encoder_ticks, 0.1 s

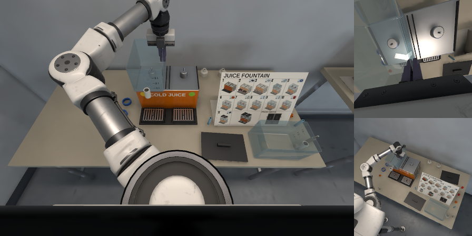R joints -47 99 84 81 83 97 146, 824 65 315, 1 1 -100, 0 -100 -1, 3. Torso joints 668. Base. Head 0 58. Camera 239 0 725, 53 0 -85, 0 -100 0
1512,3176,3007,2964,2988,3149,3708,3,668,0,0,2048,2048,2707

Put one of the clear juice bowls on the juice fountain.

1512,3177,3010,2968,2992,3148,3705,0,668,0,0,2048,2048,2706
